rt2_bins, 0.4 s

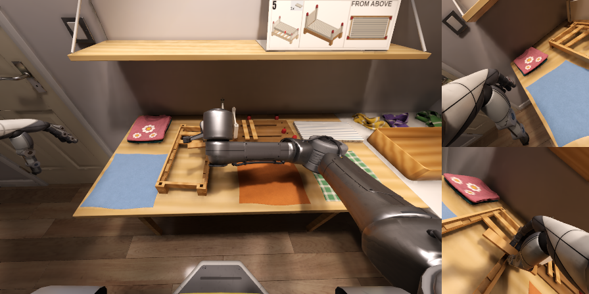R 572 57 870, 14 3 -99, 96 23 14, 17, tips 16 34 134, 25 68 135, 7 67 136, -11 65 132. L 432 496 960, 0 0 -100, -100 0 0, 104, tips 9 10 133, 25 -112 135, 6 -113 135, -11 -113 131. Base. Head 0 45. Camera 135 2 1287, 70 0 -71, 0 -100 0

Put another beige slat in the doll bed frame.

0 127 175 122 121 113 90 249 128 128 128 128 128 128 128 128 128 128 128 128 128 128 128 128 128 128 0 128 128 128 128 128 128 128 128 128 128 128 128 128 128 128 128 128
